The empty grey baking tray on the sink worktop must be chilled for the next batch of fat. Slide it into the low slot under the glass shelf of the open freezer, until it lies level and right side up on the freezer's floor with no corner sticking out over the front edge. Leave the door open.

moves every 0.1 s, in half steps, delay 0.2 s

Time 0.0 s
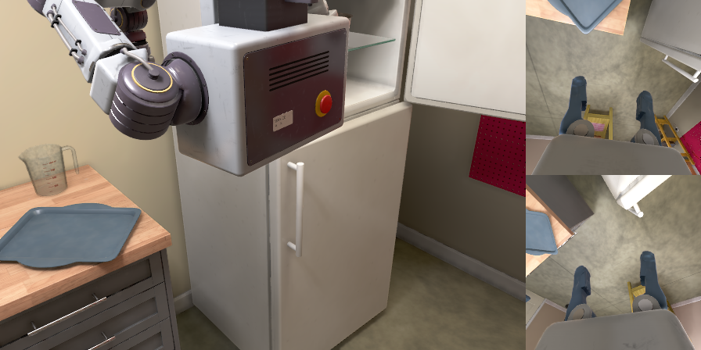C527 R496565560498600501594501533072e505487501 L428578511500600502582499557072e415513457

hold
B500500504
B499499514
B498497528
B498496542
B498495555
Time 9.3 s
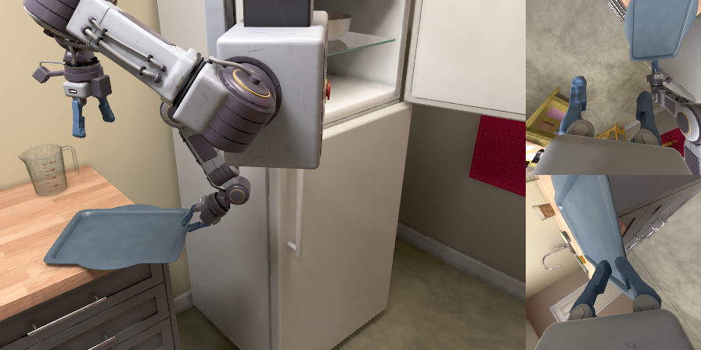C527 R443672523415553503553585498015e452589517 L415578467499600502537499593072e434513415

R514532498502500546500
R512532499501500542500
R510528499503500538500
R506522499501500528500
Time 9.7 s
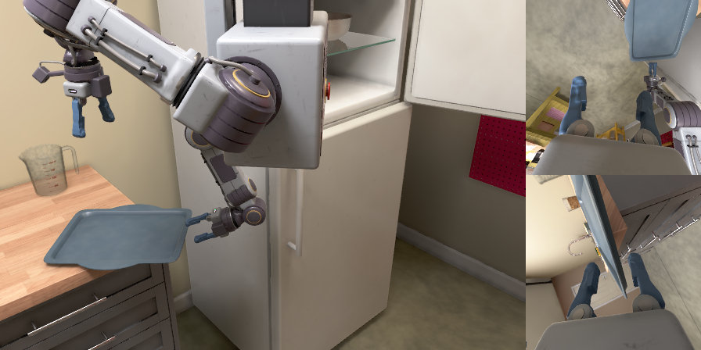C527 R446678523404527503527596499049e467603518 L415578467499600502537499593072e434513415

R504514502500502518500
R502508502
R500504502500500504500
R500502500
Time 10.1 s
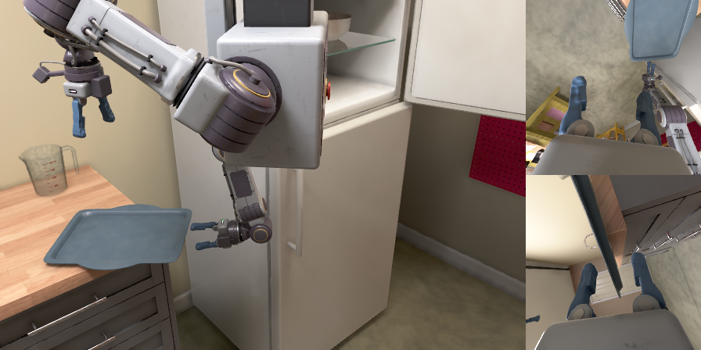C527 R447681522401511503511599499050e478609519 L415578467499600502537499593072e434513415

hold
hold
R494500501
R486500502
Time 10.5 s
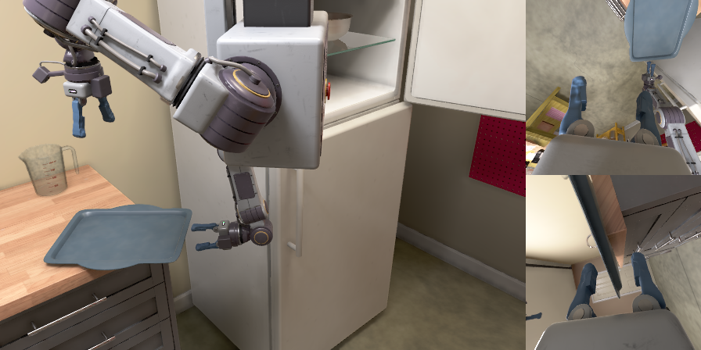C527 R447681523401510503510599500050e479609519 L415578467499600502537499593072e434513415

R472500501
R460500501
R448500500
R442500501
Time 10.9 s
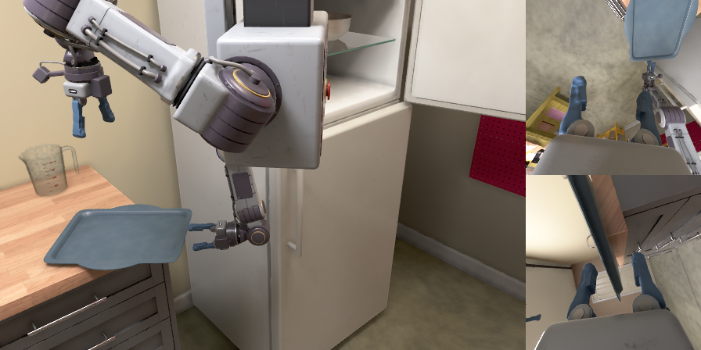C527 R443681523401510503510599500050e478609519 L415578467499600502537499593072e434513415

R440498501
R446500503500500498460
R460500501500500498460
R472500501500500498460
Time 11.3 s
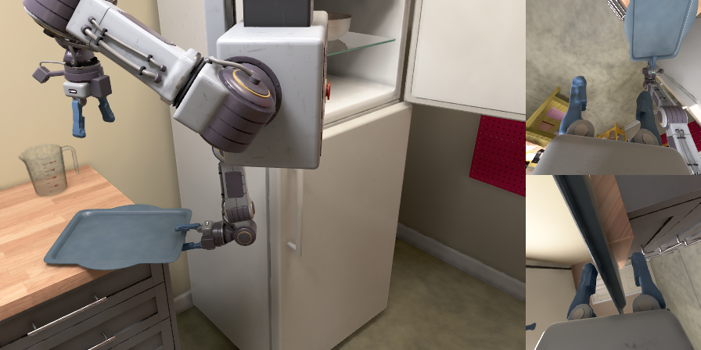C527 R433681523401510503510599500050e476608519 L415578467499600502537499593072e434513415

R486500500
R494500499500500500460
R500500500500500500464
hold
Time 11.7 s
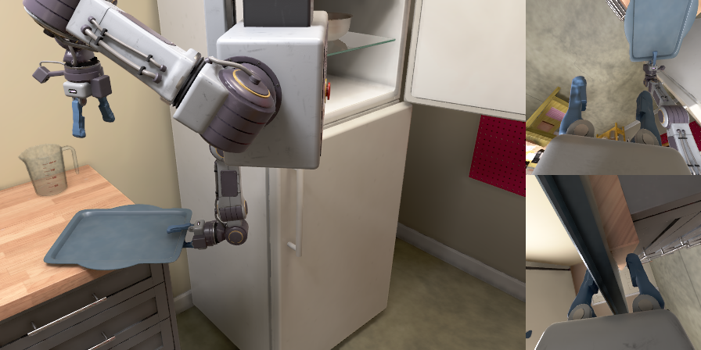C527 R430681523401511503511599500027e475607519 L415578467499600502537499593072e434513415

hold
R500500500
hold
hold
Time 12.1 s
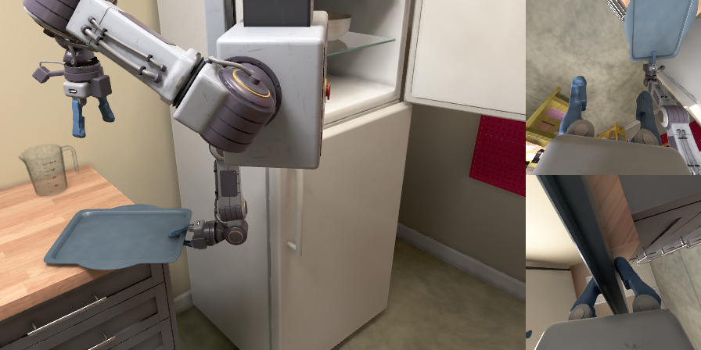C527 R430681523401511503511599500004e475607519 L415578467499600502537499593072e434513415

R502496500498500502500
R500488500498500504500
R496470500499502506500
R488450499499502510500
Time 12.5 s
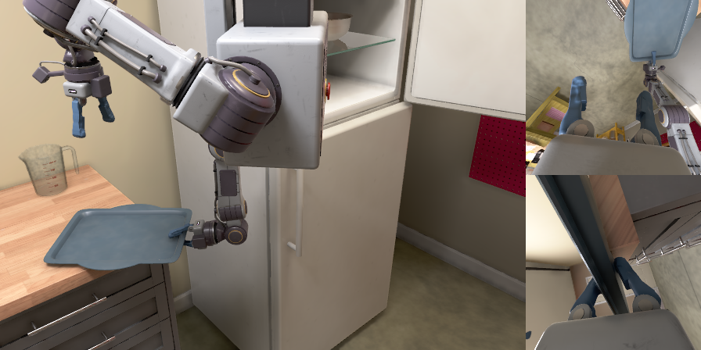C527 R430681523401512503512599499003e474607519 L415578467499600502537499593072e434513415

R476424499499502510500
R464404498501500510500
R449386498501500508500
R441376499501502508500
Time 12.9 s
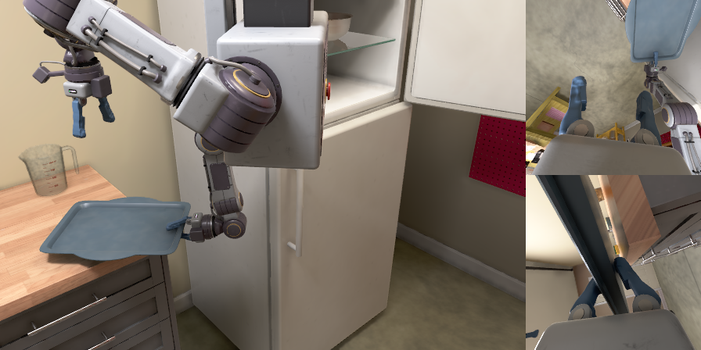C527 R428671523401509504509600499003e462599519 L415578467499600502537499593072e434513415

R437372498
R435372498
R435372496501502508500e441382495
R435372498e452378500
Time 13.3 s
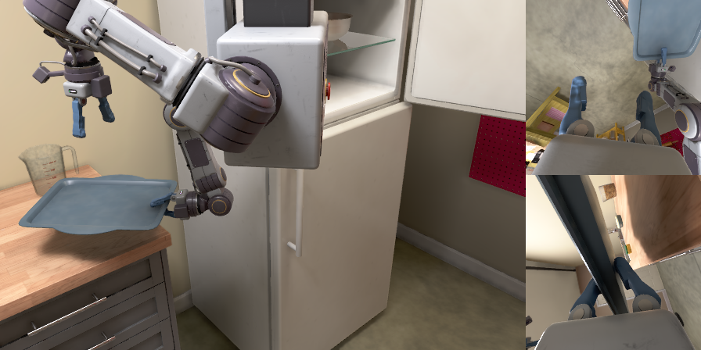C527 R418650522401509505509600499003e447580517 L415578467499600502537499593072e434513415

R437372496501502506500
R439374497501502506500
R443382497
R449394498
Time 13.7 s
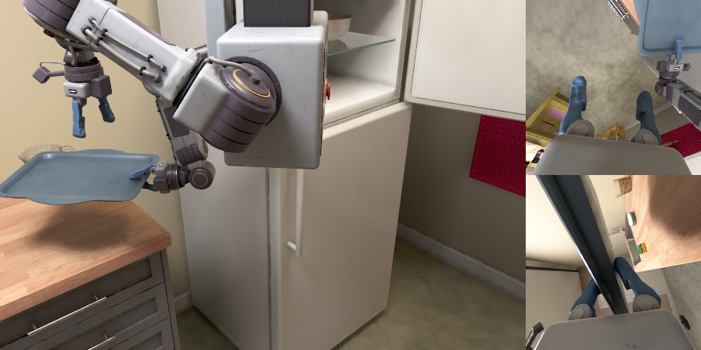C527 R407629522401509506509600499003e439558516 L415578467499600502537499593072e434513415

R461420497
R473446497
R486472500
hold
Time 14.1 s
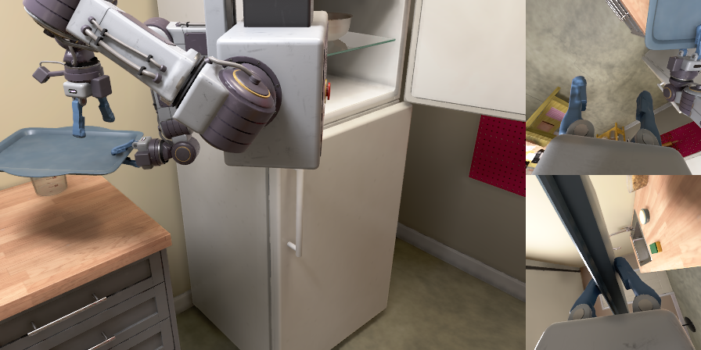C527 R400614521401508507508600499003e439543516 L415578467499600502537499593072e434513415

hold
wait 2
B496501497
B489502493
B479504487
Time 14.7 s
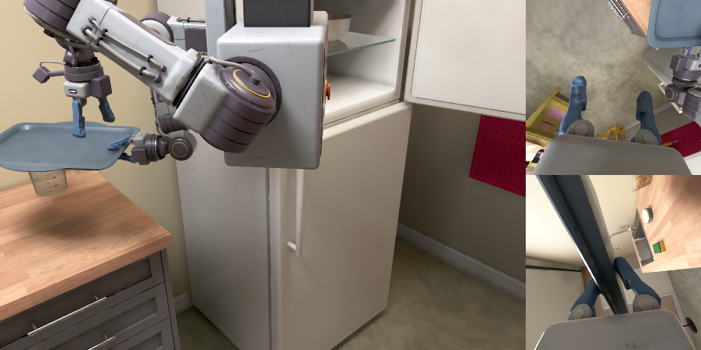C527 R399613521400507507507600499003e439542516 L415578467499600502537499593072e435513415

B470506482
R502500498500502504500 B462508477
B455510472
R500498500 B449511468
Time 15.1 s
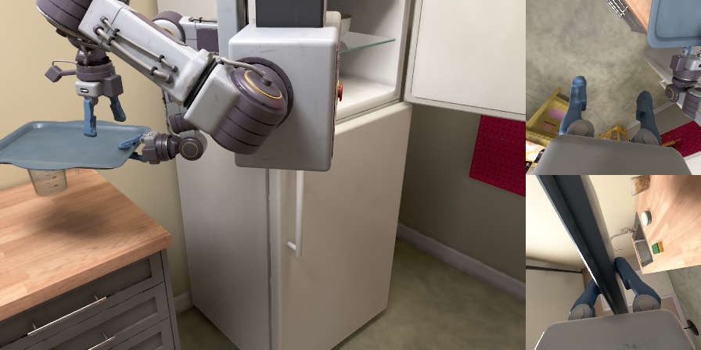C527 R411613523401507511507600499003e453542516 L424578468499600502540499591072e443513415

R500498500500500504500 B443512464
B438514461
B433515458
B430516456
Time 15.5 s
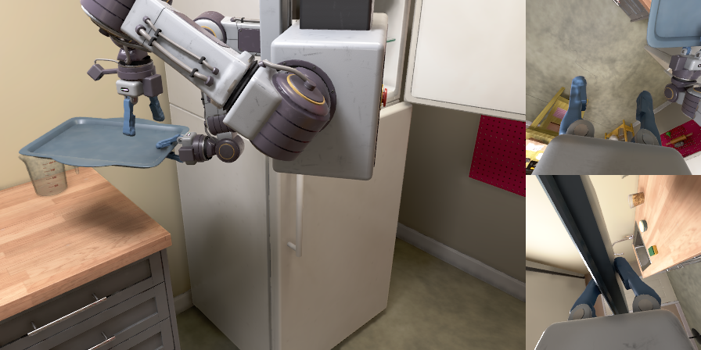C527 R438613523402507521506600498003e480542513 L446578467499600502549499587072e461513413

B428517455
B427517454
B427517454
B428516455
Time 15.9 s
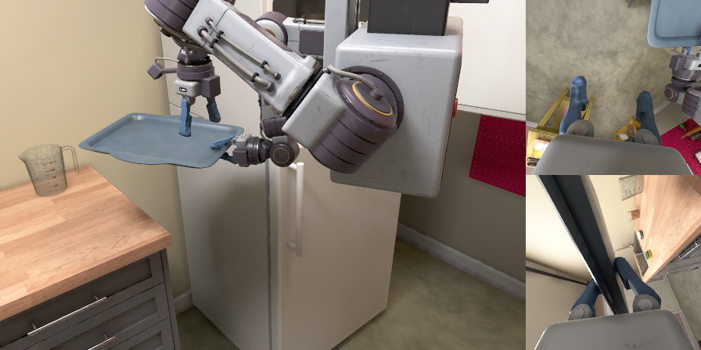C527 R474613520406507533506600497003e515542504 L475578463500600502559499581072e483513407

B430516457
B433515458
B438514461
B443513464
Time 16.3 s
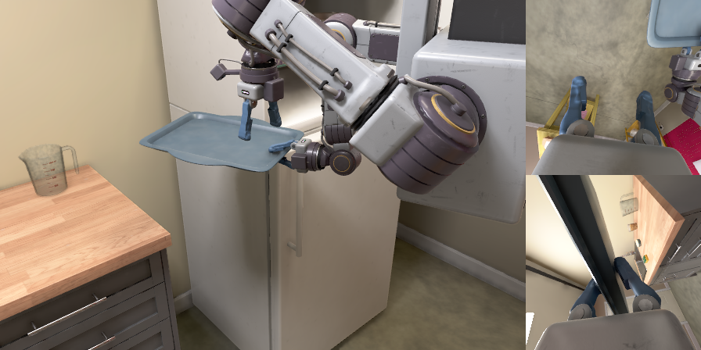C527 R510613512411507545506600497003e548542491 L503578456500600502569499572072e504513399

B449512468
B455510472
B462508477
R498498502502500504500 B470506481
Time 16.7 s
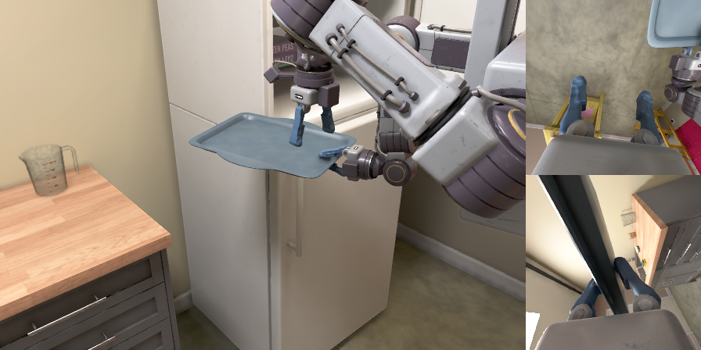C527 R537613502416507553505600496003e572542479 L525578447500600502576499565072e519513391

B479504487
B488502492
R498496502 B497498495
B505489487
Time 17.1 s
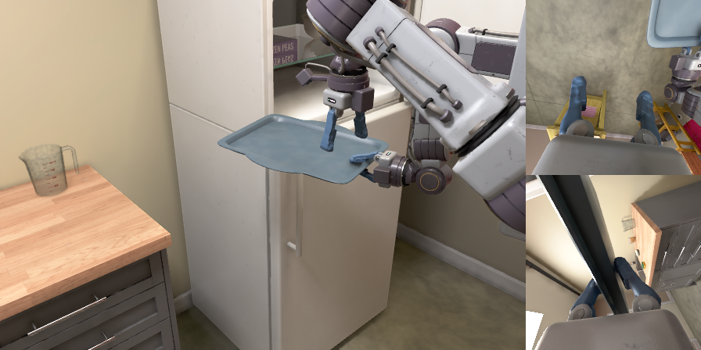C527 R550613497418506557505600496003e582542473 L535578442500600502579499561072e526513388

B513475471
B518461454
B522451442
B524445436
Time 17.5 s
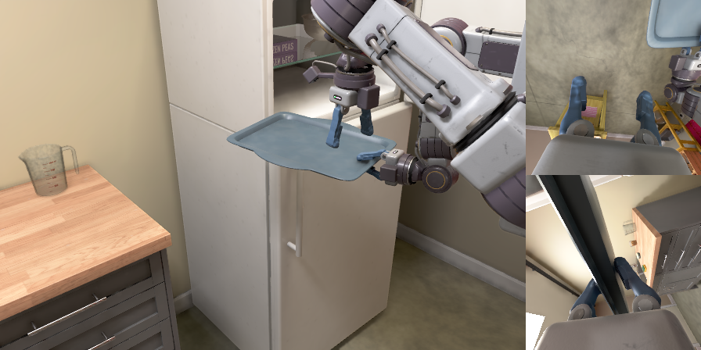C527 R557613506422506562504600496003e590542484 L540578453500600502582499557072e528513403

B524445436
B521451442
B517462454
B511475470
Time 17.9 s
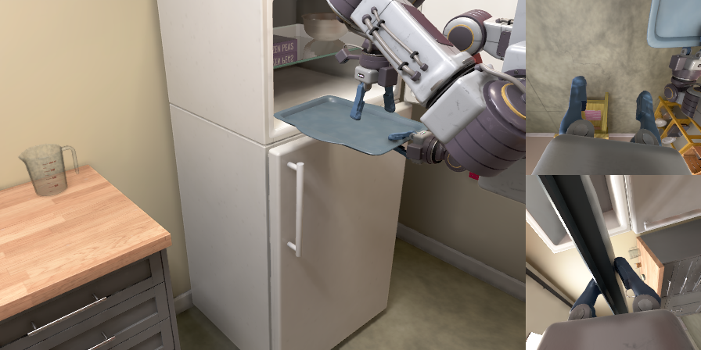C527 R586613537434506575504600495003e614542509 L560578487501600502591499541072e539513440

B506489487
B507496498
B516494503
B529487503
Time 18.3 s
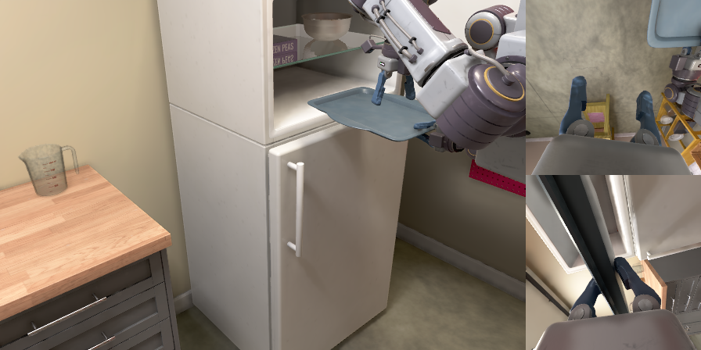C527 R600613548440506579503600495003e623542516 L570578500501600502594499534072e544513452

B541480503
B550475503
B557472504
B560470504
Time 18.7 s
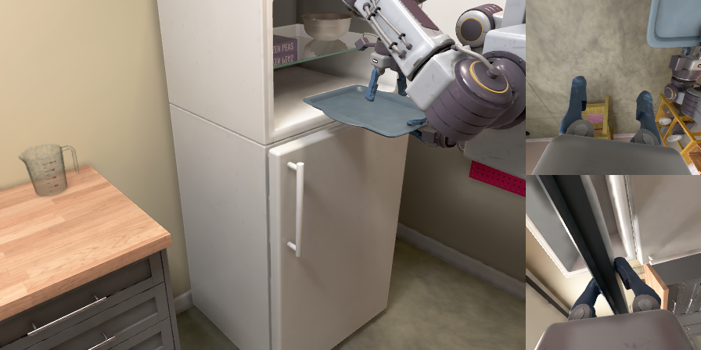C527 R597613561439506579503600495003e619542532 L567578513501600502594499535072e541513467

B561470504
B559471503
B554474503
B547478503
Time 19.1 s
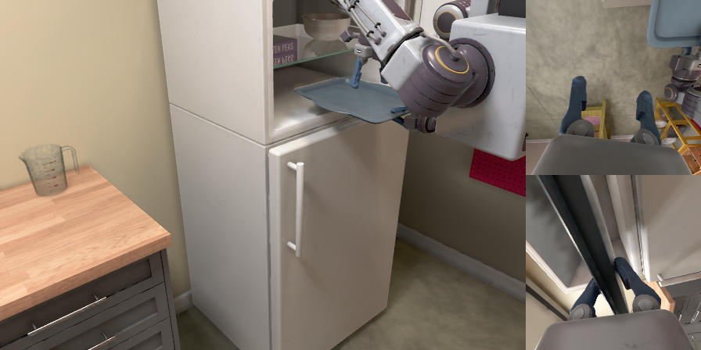C527 R592613588438506578503600495003e615542559 L562578540501600502593499536072e537513493

B538482503
B527487502
B515493501
hold
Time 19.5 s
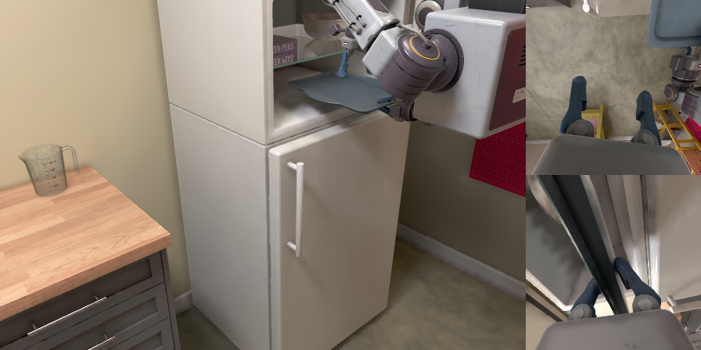C527 R587613608437506578503600495003e611542577 L558578560501600502593499537072e534513511

hold
hold
hold
hold
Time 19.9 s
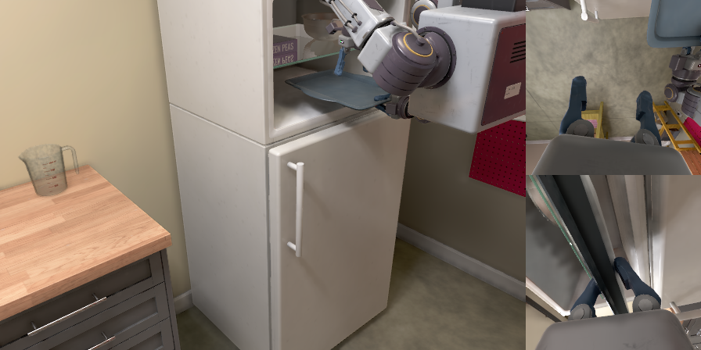C527 R587613610437506578503600495003e611542578 L558578562501600502593499537072e533513512

R495502507
R488506516
R474512533
R462520549502498502500
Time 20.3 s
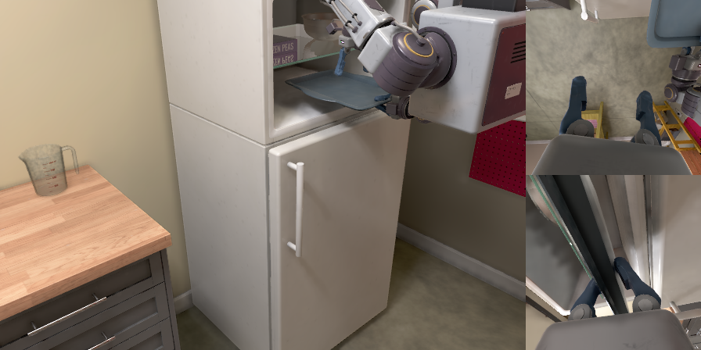C527 R586613611437506578503600495003e611543579 L558578562501600502593499537072e533513512

R448526567
R439532576
R435532580504498502500
R441532576
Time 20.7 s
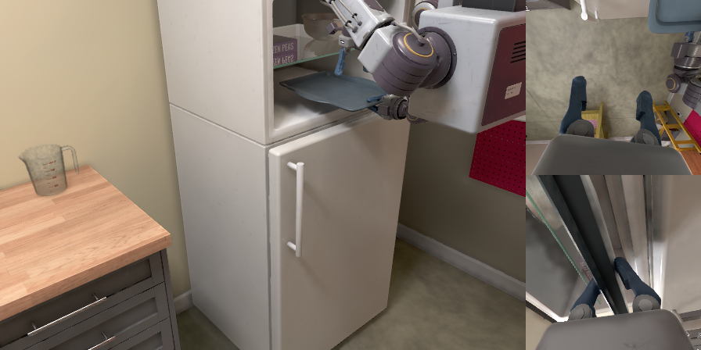C527 R580617619437506577504600495003e612547580 L558578562501600502593499537072e533513512

R449530563502498500500
R460528549500500500500
R472526536498500498500
R481524523498500498500
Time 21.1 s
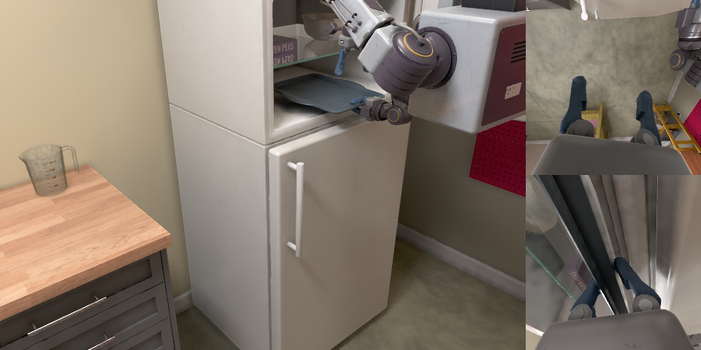C527 R570623632436507577505600495003e614555582 L558578562501600502593499537072e533513512

R487520512498500498500
R495514507
R498508502
R500504502500500500532
